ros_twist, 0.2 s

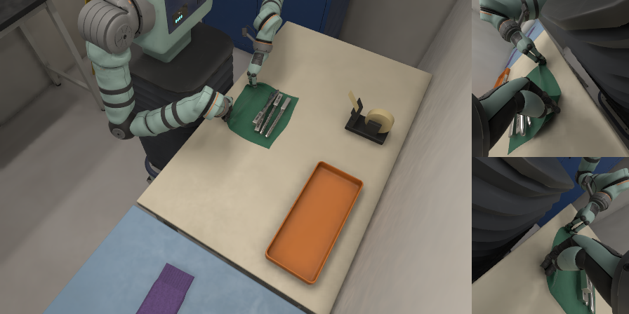R 261 -94 16, 0 0 -100, -4 100 0, 0, tips 11 58 95, 17 36 100, 4 30 99. L 263 84 16, 0 0 -100, -23 97 0, 0, tips 9 -44 101, 17 -32 101, 1 -45 109. Base. Camera 659 -655 883, -28 44 -85, 85 53 -1

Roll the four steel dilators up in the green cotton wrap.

right_twist: {linear: {x: 0.001, y: -0.011, z: 0.001}, angular: {x: 0.00, y: 0.00, z: 0.00}}
right_gripper: {position: 0.015}
right_thumb: {thumb_x: -0.025, thumb_y: -0.233, thumb_z: 0.083}
right_index: {index_x: 0.013, index_y: 0.174, index_z: 0.052}
right_middle: {middle_x: -0.005, middle_y: 0.174, middle_z: 0.033}
left_twist: {linear: {x: -0.003, y: 0.012, z: 0.000}, angular: {x: 0.00, y: 0.00, z: 0.00}}
left_gripper: {position: 0.001}
left_thumb: {thumb_x: -0.008, thumb_y: 0.122, thumb_z: 0.031}
left_index: {index_x: 0.010, index_y: -0.103, index_z: 0.027}
left_middle: {middle_x: -0.004, middle_y: -0.093, middle_z: 0.017}
cmd_vel: {linear: {x: 0.000, y: 0.000}, angular: {z: 0.00}}
